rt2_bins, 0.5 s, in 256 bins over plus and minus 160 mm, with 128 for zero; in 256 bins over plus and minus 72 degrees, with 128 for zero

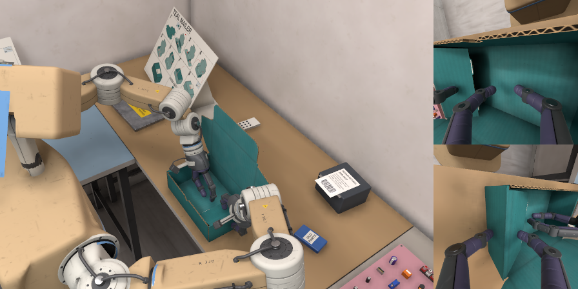R 446 -127 55, 14 53 -84, 8 84 54, 41, tips 0 -30 145, 0 27 146. L 457 -10 27, -2 -46 -89, 6 88 -46, 31, tips 0 23 145, 0 -25 147. Base. Camera -59 -659 1019, 47 56 -68, 78 -62 3

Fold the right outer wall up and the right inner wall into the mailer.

0 128 126 120 104 138 131 221 128 130 128 128 127 128 128 128 128 128 128 128 162 128 128 128 128 128 128 128 128 128
